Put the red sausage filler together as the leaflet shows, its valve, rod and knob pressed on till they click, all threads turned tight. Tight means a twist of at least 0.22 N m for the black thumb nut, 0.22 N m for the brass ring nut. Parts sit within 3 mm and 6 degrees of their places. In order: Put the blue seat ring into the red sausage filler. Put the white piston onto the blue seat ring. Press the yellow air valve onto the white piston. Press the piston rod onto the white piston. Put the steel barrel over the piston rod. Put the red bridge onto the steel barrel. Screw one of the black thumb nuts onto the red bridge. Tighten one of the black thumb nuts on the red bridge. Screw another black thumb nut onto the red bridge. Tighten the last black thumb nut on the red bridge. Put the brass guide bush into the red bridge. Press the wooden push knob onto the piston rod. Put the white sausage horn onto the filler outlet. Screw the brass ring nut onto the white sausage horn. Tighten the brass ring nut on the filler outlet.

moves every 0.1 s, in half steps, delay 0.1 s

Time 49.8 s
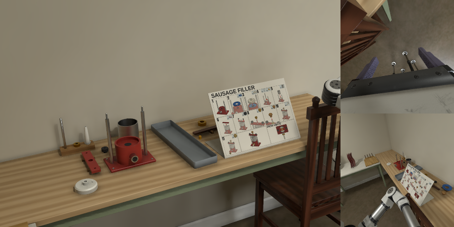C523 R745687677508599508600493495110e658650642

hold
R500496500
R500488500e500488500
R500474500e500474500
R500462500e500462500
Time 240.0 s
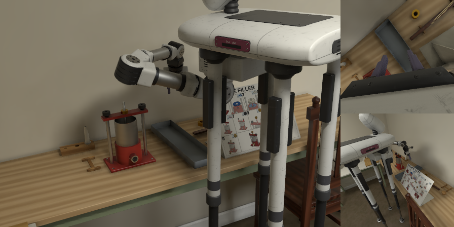C523 R497662702498594535600502502054e456603605

R622524565501516499500e494500670
R622522565501516499500e509512673
R622522565501516499500e524516671
R622522565501516499504e544508663
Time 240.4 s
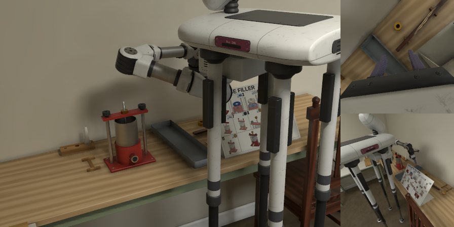C523 R526667717503594534599501489058e453605640

R622522565501516499500e564496651
R622522565501516499500e572502640
R622522565501516499500
R620522566501516499504
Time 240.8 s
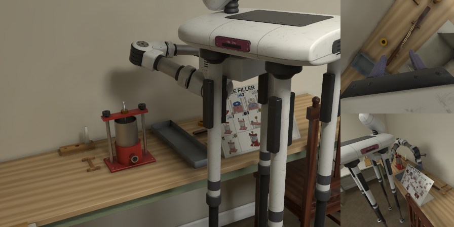C523 R551671730507594534598500478062e465606673

R620520566501516499500
R620520566503516500500
R622522565503516500500
R620522566501516499504
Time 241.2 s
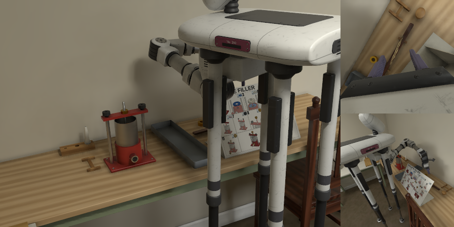C523 R576676744511594533595500467066e484609696

R620522566503516497500
R617520566504516499500
R606518561504514499500
R592514552501512499500
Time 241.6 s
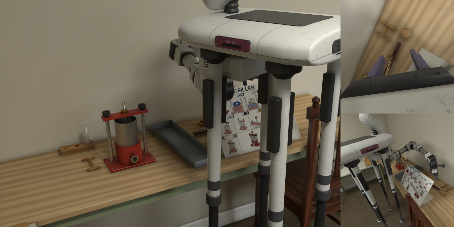C523 R601680757516593533590500457070e507615710

R564512538501510499500
R540506525
R516502516
hold
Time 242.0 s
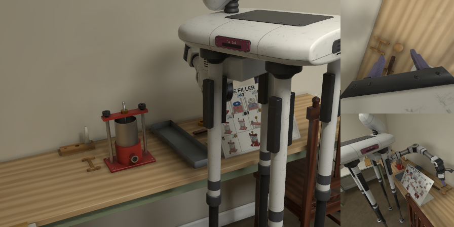C523 R616683764518593532587500451070e521619715

R499500504
hold
hold
R501506499500502500500
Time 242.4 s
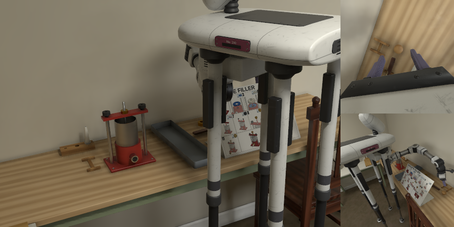C523 R617683765518593532587500451070e522620715

R508522494e508492500
R516546490499502501500e523482500
R517564489499504501500e534474500
R513576490e541470499
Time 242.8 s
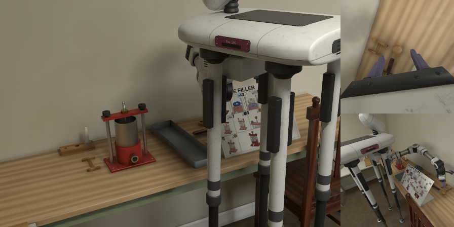C523 R619688764519593532587500450070e524618715

R504580496e545466497
R496574501500498500500e545464494
R487560510e541466493
R483546514501496499500e535472493
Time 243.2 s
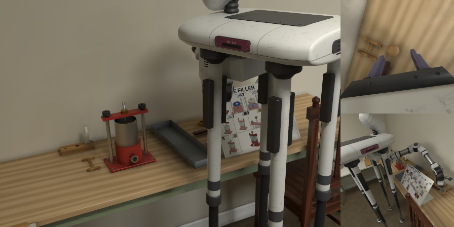C523 R620703763518593531586500449070e533612715

R483530514e525480494
R489516508501498499500e516486496
R494506506
hold
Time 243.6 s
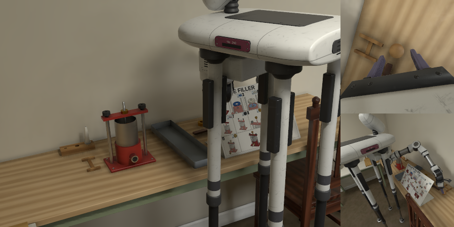C523 R617710766519593532587500451070e538607713

R500500500
hold
R500500500
R501508501
R501518504501500501500e497520506
R504526507e493536510
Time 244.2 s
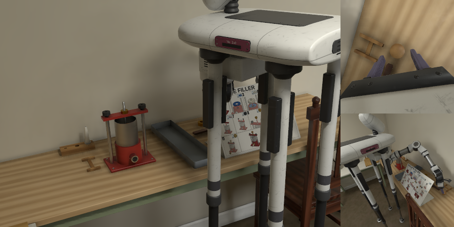C523 R617711766519593533587500451070e539607713

R504528510e490546513
R506526508e492546511
R504524507e496534507
R504520507e501524504
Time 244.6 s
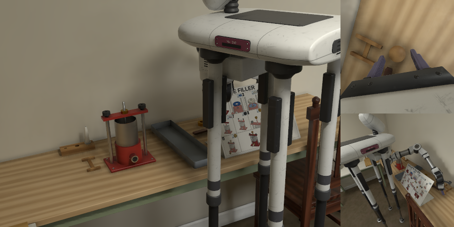C523 R618716768518593533587501451070e537616716

R504516507
R503510503
hold
hold
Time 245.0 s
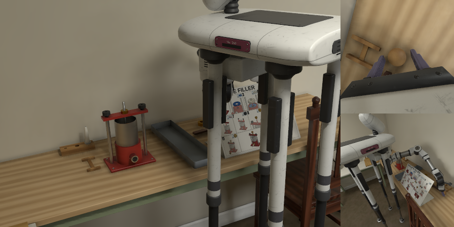C523 R619720769518593533587501451070e538620716

R500500500500500500464
hold
hold
hold
hold
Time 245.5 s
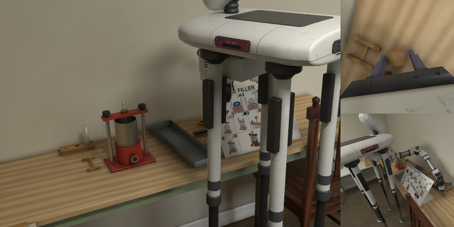C523 R619720769518593533587501451054e538620716

hold
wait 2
R500496500
R500488500
R500474500
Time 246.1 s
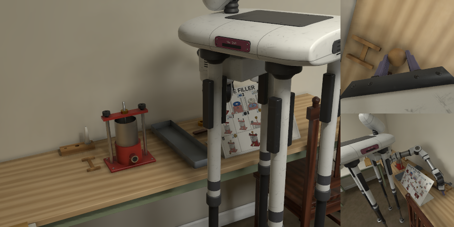C523 R619719769518593533587500451044e538620716

R500462500
R500460500
R499466499
R500474500
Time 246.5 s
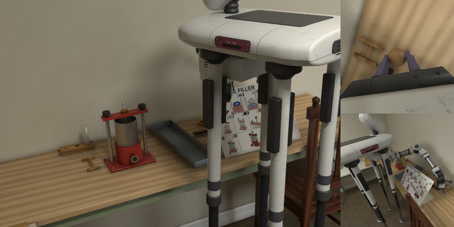C523 R619712769518593533587501451044e536616716

hold
R500496500
hold
hold
R489496494500498500500e483502500
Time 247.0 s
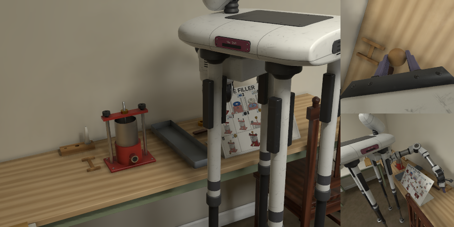C523 R619710769518593533587501451044e536614715

R475492489499494499500e463506500
R450484479497488500500e448488493
R428476468494482500500e428482487
R408466459494478500500e408476479
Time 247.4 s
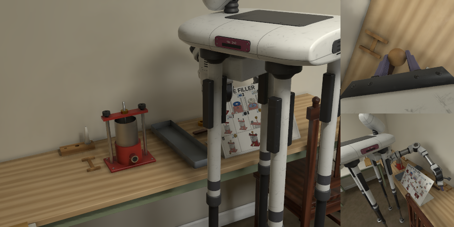C523 R613708767517593533589500455044e529614715

R391462453494474500500e388486470
R383460451494472500500e387480460
R381460449493472501500e385490453
R383460448493472501500e387496446
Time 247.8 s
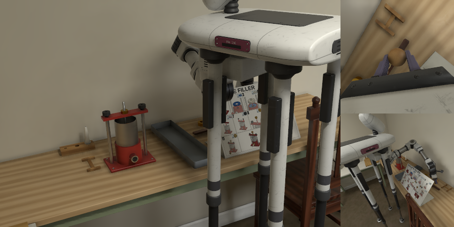C523 R589700756511594532596498473044e508609709

R381460446493470501500e387504438
R380458448496470501500e395500429
R380460448496470501500e398504421
R381460449496470501500e411490414
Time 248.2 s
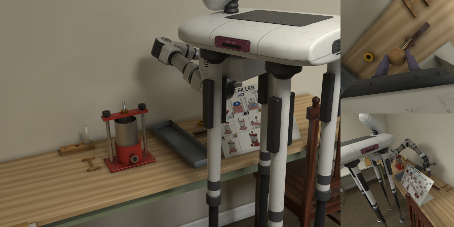C523 R568692747505595531600498491044e485609696

R381460449494470503500e412498407
R381458446496472501500e419506400
R381460443496470501500e426498390
R383460439496470501500e441480381
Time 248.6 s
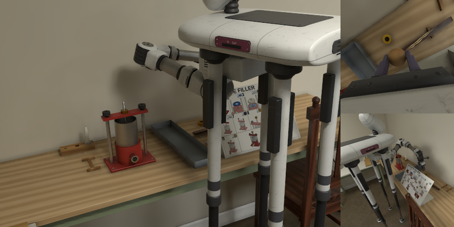C523 R540683735497596528599499514044e467609677

R385458436497470503500e449484376
R388458434497470503500e448514374
R391458431499470501500e458520370
R392460427499470501500
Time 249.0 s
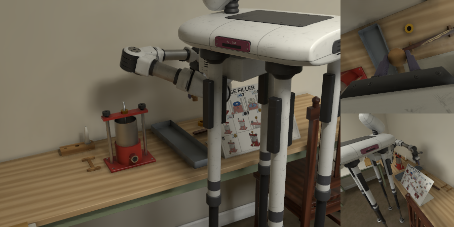C523 R517675722490596526594500535044e455608652

R395460421500470503500
R398458418500470503500
R398458418500470503500
R401458418500472503500e521506360
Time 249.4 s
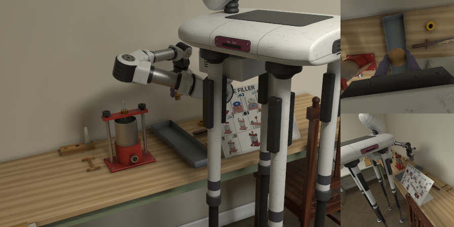C523 R496666706484596524584501554044e452608622

R400458417500472503500e530514366
R400458417501470504500e538516374
R400458417503470503500
R401458418503470503500
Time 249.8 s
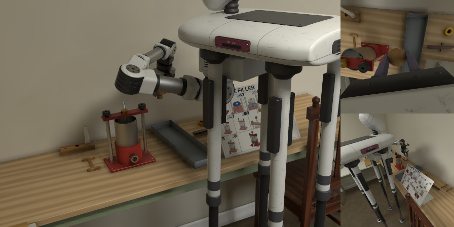C523 R475658688477595521571502570044e458610594

R401458415503470503500e561496402
R401458415504472504500e564494414
R402458419504472504500e555502428
R411464425504476504500
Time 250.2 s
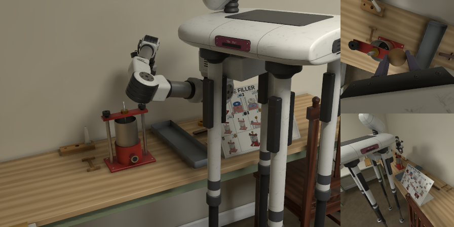C523 R457650673472594519558501582044e469611573

R422472436503478503500
R445490453501484504500
R467510473501490504500
R486520489
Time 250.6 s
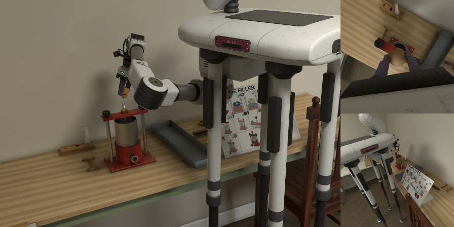C523 R441645659467593516544500590044e477613564

R497520497500498500500
R500510500
R500504500
hold
